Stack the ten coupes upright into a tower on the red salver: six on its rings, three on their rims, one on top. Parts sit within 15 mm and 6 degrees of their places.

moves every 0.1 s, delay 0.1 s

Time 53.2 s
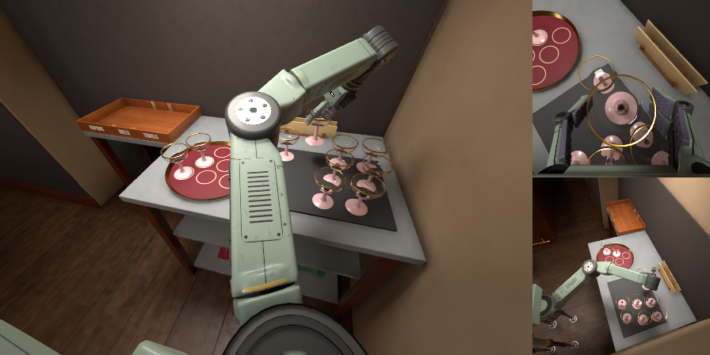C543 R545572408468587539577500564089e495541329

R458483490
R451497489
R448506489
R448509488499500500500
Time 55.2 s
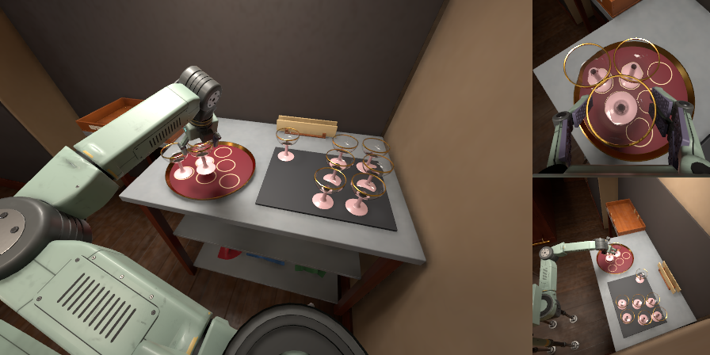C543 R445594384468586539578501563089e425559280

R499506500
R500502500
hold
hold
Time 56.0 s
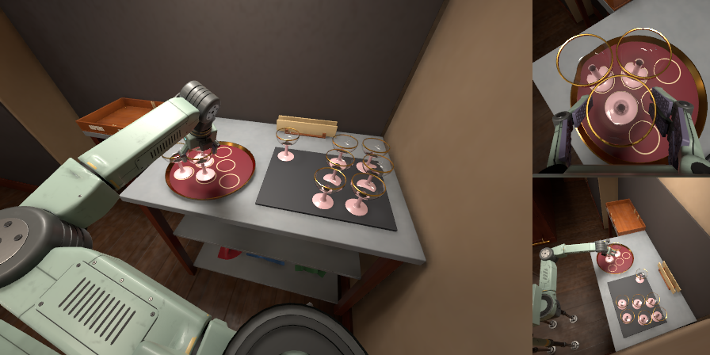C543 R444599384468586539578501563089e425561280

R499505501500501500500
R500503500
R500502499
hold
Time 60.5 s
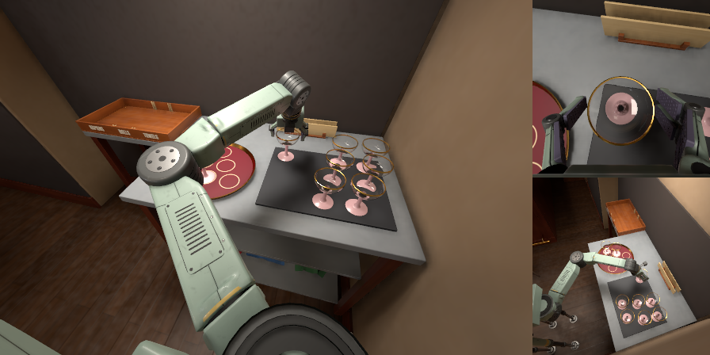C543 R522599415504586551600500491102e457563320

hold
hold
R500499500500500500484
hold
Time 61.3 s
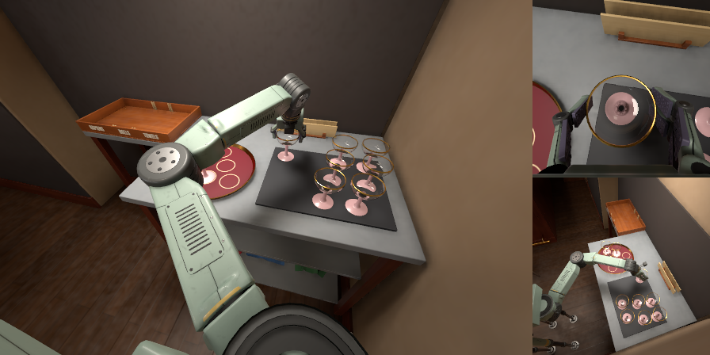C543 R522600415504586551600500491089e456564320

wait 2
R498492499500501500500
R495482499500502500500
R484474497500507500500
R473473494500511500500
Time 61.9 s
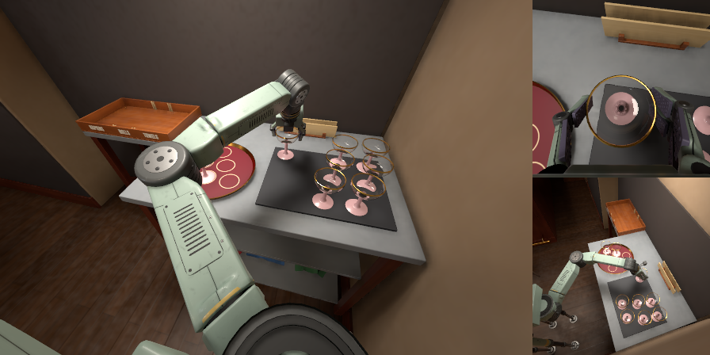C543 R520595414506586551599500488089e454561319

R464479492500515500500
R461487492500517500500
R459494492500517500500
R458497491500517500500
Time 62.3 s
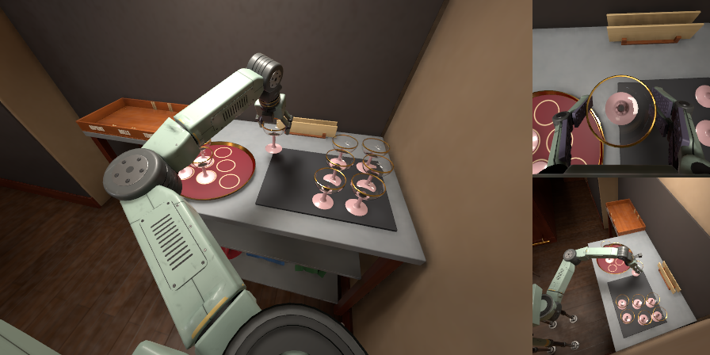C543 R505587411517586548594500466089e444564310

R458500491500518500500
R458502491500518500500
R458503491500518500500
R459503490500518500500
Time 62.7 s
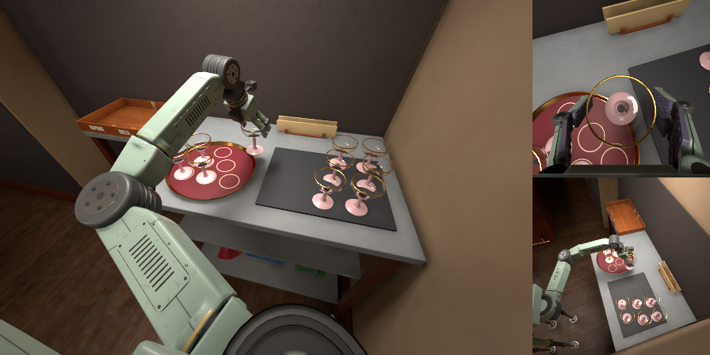C543 R486588407530585542581500442089e436570302

R459505490500518500500
R459508491500517501500
R467512493500514501500
R475516494500511501500
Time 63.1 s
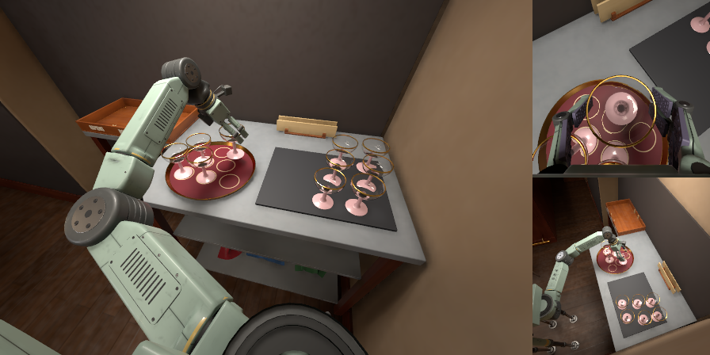C543 R471590403539585534566500425089e434573300

R485515497500506501500
R493512499499503500500
R499507499
R500502500
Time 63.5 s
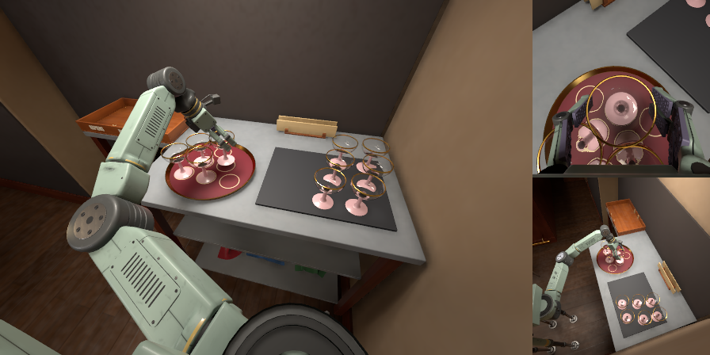C543 R463597402543586529557499418089e434576299

hold
R500499500
R500500500
R499505499
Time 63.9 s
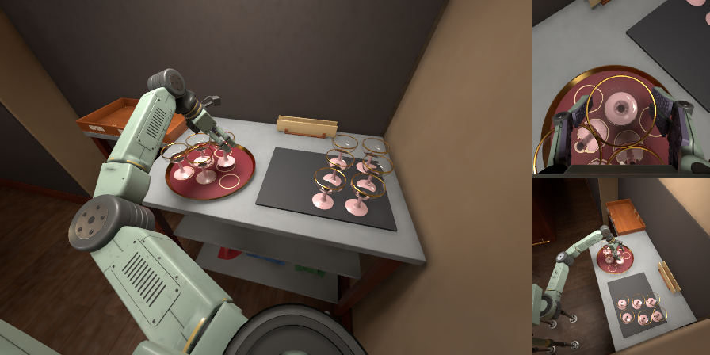C543 R463597402543586529557500418089e434576299

R499509499
R499510499
R499509499
R499507500
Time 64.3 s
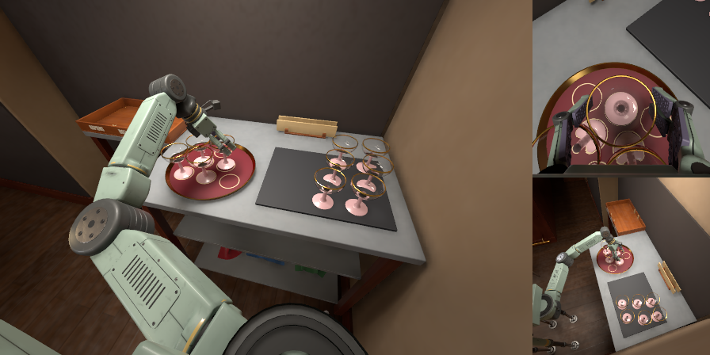C543 R463600401543586529557500418089e433578299

R500504500
R500501500
hold
R500501500500500500500
hold
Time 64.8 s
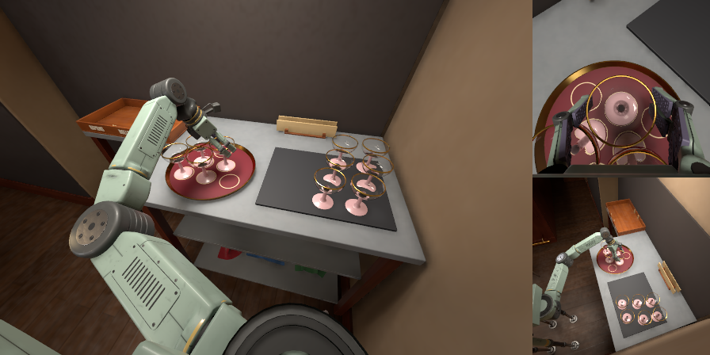C543 R462602401542586529557500418089e433579298

hold
R500501500500500500513
hold
hold
hold
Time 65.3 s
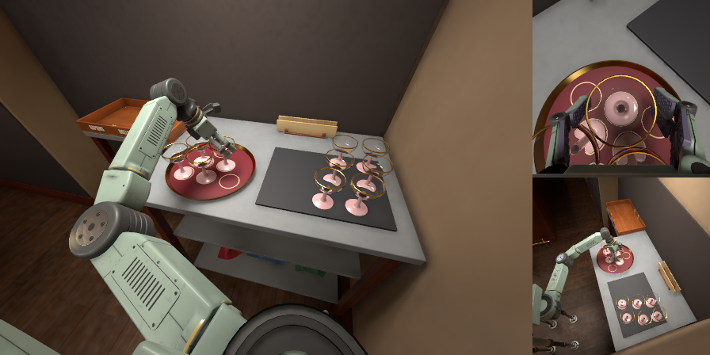C543 R462602401542586529557500418100e432579298

hold
hold
R500498500
R500490500
R502481499
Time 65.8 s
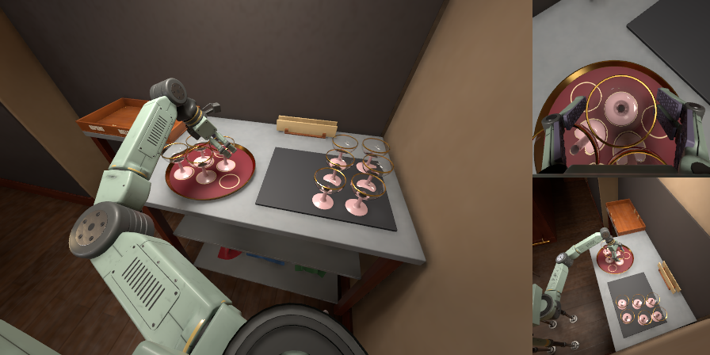C543 R462601401542586529557500418102e433578298

R510474495
R520473491
R533480485500499500500e497496495
R543492480e496504495
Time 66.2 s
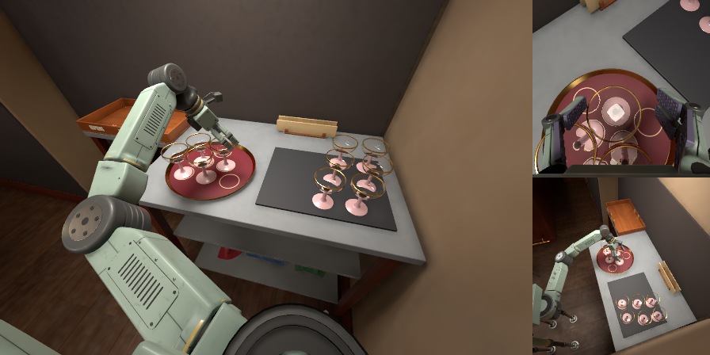C543 R469590398542586530557500418102e432574298

R549498477
R549499476499499500500
R550500476
R549500476
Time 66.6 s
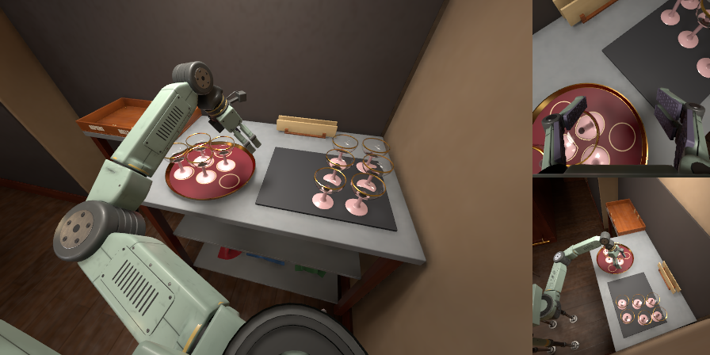C543 R490589388541586530559500419102e431575296

R550500476500500500500
R550499476
R550499477
R550500477499499499500
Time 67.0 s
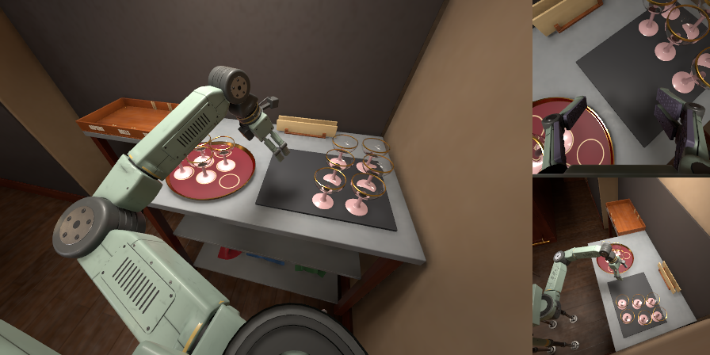C543 R512589378540586530559501419102e433572298

R549500477
R550499476
R550499476500500500500
R549500477500499500500
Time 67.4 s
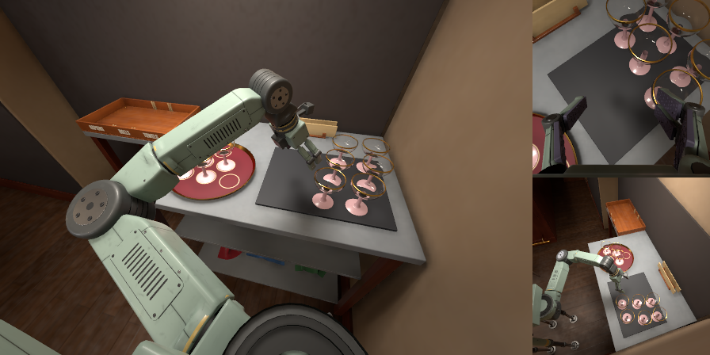C543 R531589369540586530560500420102e437569303

R550500477
R550499476
R548499477499500500500
R546500478499499500500
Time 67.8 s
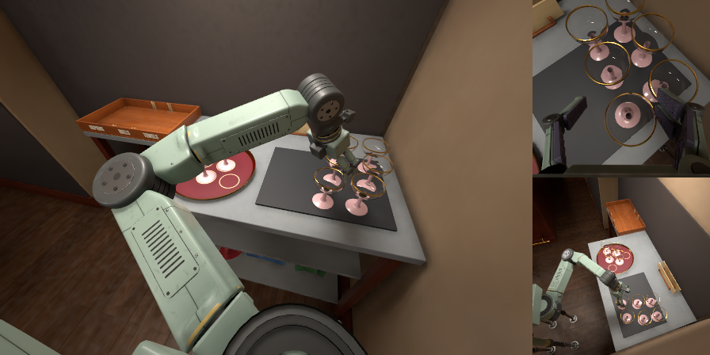C543 R553589358539587531561501421102e446561312

R541500481e529488519
R533499484e525491515
R524499488e519493510
R514499493e512496506
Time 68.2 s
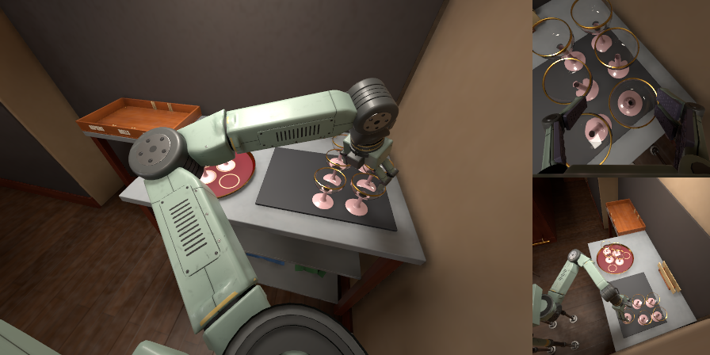C543 R572589349539587531562500422102e461554321

R507500497500500500500
hold
hold
hold
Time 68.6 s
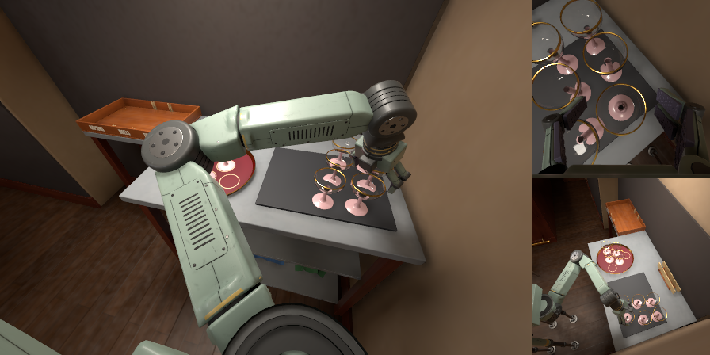C543 R575589348538587531562500422102e463553322

R499508500500502500500
R499517500500504500500
R500523500
R500523500
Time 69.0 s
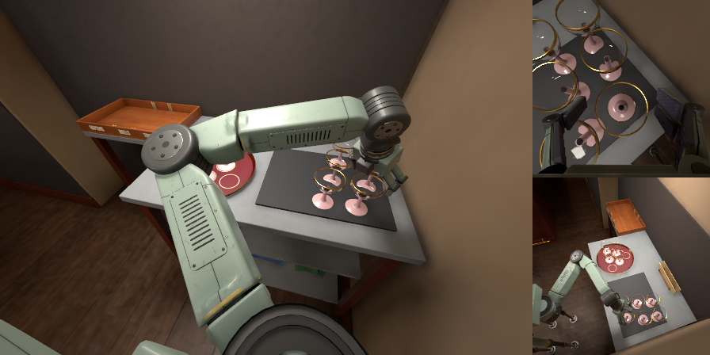C543 R575593348540587529559500420102e462557322

R500518500
R499511500
R500505500
hold
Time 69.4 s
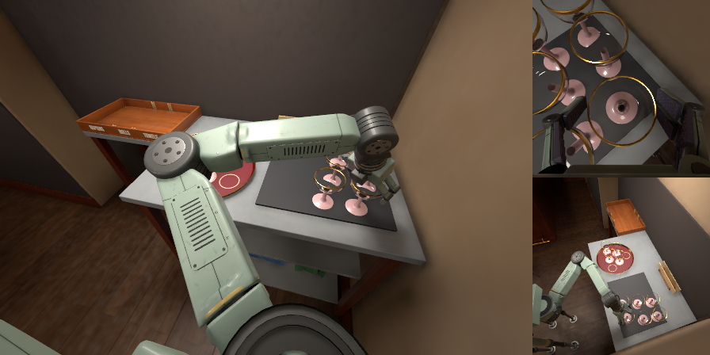C543 R574600348540587529559500420102e461559322

hold
R500500500500500500484
hold
hold
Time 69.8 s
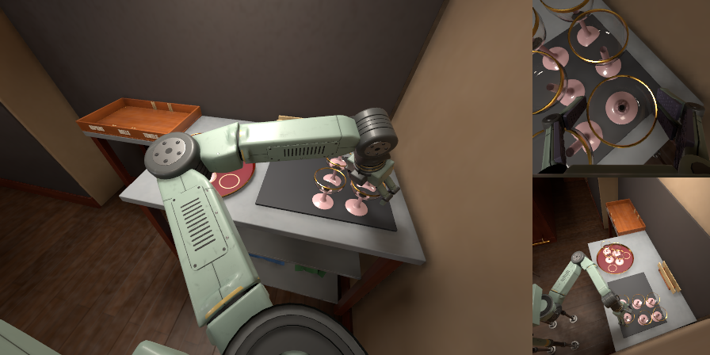C543 R575600348540587529559500420099e461559322

hold
hold
hold
hold
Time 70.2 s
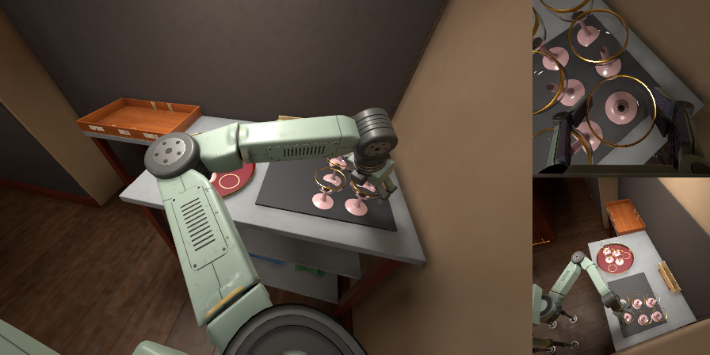C543 R575600348540587529559500420089e461559322

hold
R500490500
R500478500
R500463500
R499452500
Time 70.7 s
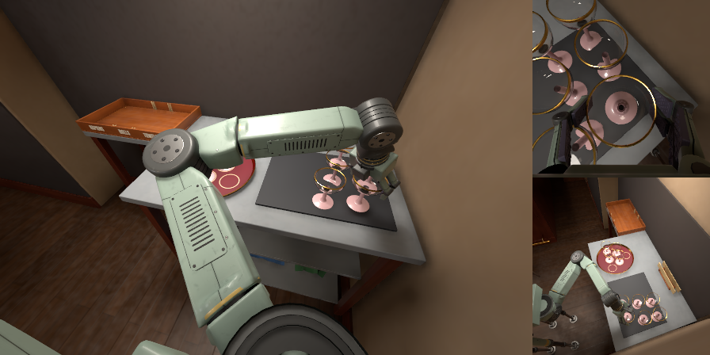C543 R574591348540587529559500419089e462555322

R497446501500499500500
R494447504500498500500
R484452511500496500500
R472463519500494500500
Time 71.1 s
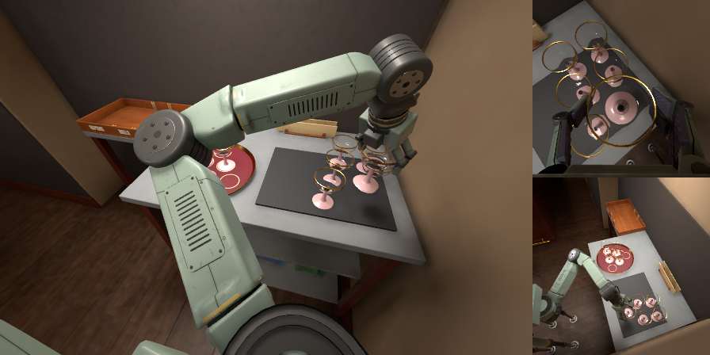C543 R572571349539587530561500421089e463547320

R461477526500491499500
R456490529501490500500
R453498530501489500500
R453500531500489500500e479510487
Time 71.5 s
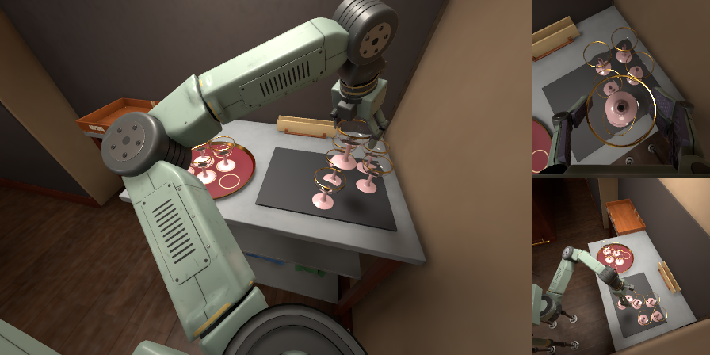C543 R552563362534587536572500431089e453546312

R452500532500489500500
R453500531500489501500
R453500531500489501500
R453500531500489500500
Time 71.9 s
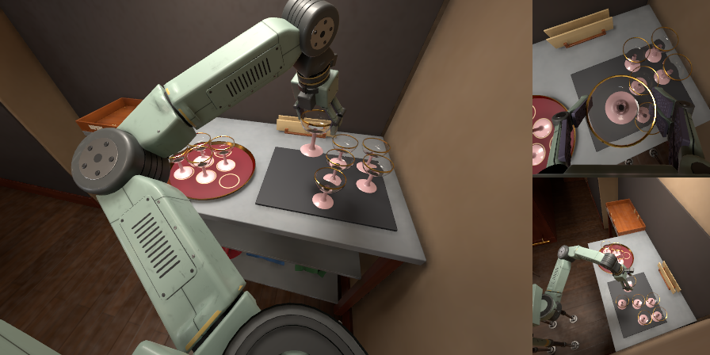C543 R534562374529587540582500442089e448549308

R452500531500489500500
R453500530501489500500
R453500530501489501500
R453500531500489501500
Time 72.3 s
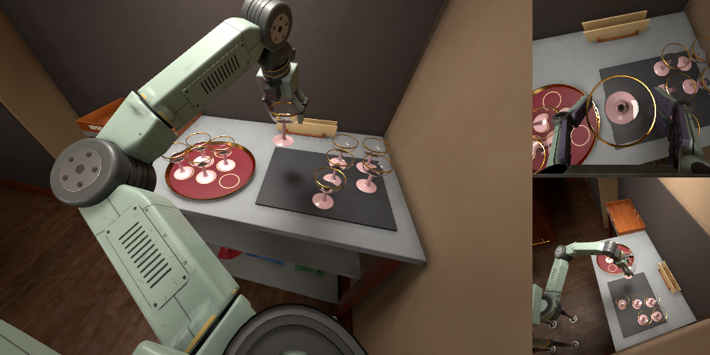C543 R511563389521587545591500458089e442550303

R452499531500489500500
R452499531501488500500
R452500531501488501500
R453500531501489501500
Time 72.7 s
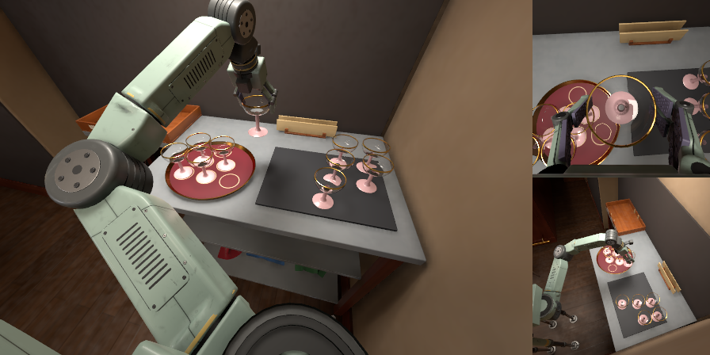C543 R489563403513587547597500474089e442550303

R453500531501489500500
R453500531501489500500
R455502530500489501500
R456507530500490501500
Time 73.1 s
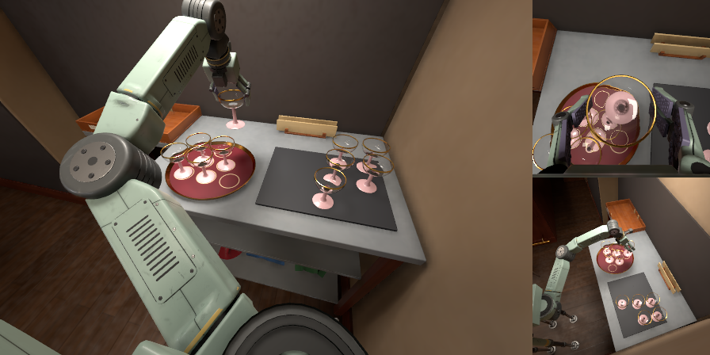C543 R471563415506587549599499488089e445550306

R462521525501491501500
R471535520501493500500
R483546512501496500500
R494550505
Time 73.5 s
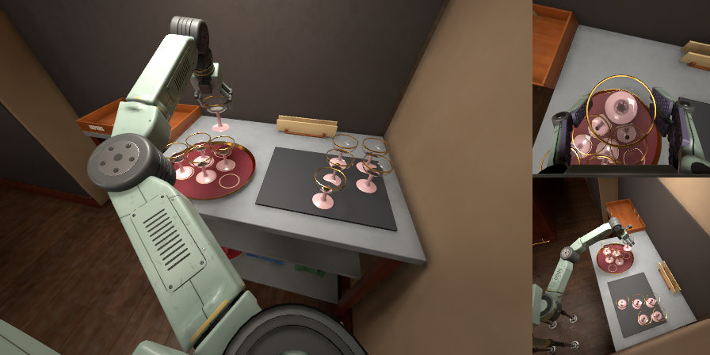C543 R455577425500587549600500500089e447556311

R499547502e487528496
R501537501500500500500e491523496
R501526499e494517498
R501516499e496510497
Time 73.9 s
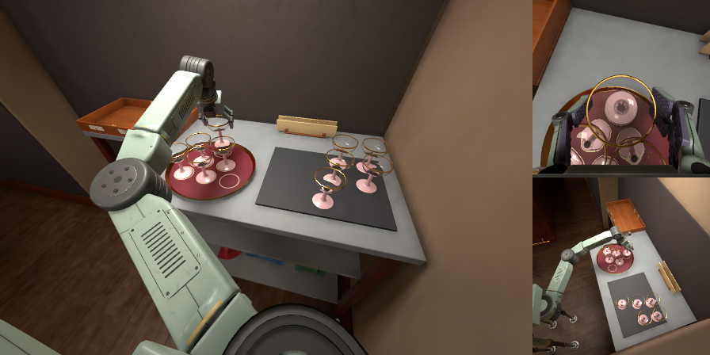C543 R455595425499587549600500501089e443566309

R501508500
hold
hold
hold
R499504499
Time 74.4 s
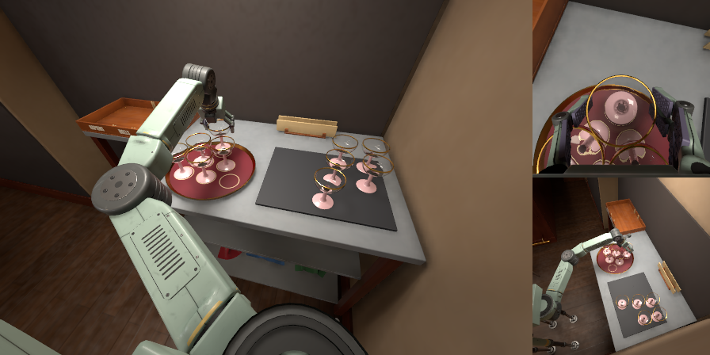C543 R455597426500587549600500501089e442567309

R499509498
R499511498
R499509498
R500506499
